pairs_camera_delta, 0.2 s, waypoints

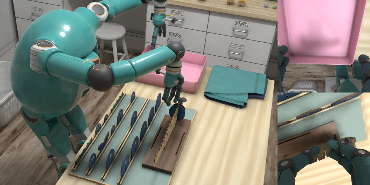R 129 33 1582, -2 79 61, 58 -49 65, 13, tips 0 -15 145, 12 14 147, -12 16 147. L 94 -256 1920, -3 82 57, -33 52 -78, 126, tips 0 75 145, 12 -74 147, -12 -74 147. Base. Camera 1062, 4 -82 -57

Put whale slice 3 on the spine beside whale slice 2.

R: position x=-18 y=+2 z=+5 rotation rx=-1.8 ry=+15.1 rz=+11.5 grip=-1 thumb thumb_x=+0 thumb_y=+1 thumb_z=+0 index index_x=+0 index_y=+0 index_z=+0 middle middle_x=+0 middle_y=-1 middle_z=+0 | L: position x=+0 y=+1 z=+0 rotation rx=+0.0 ry=+0.0 rz=+0.1 | base forward=+0 left=+0 turn_left=+0.0
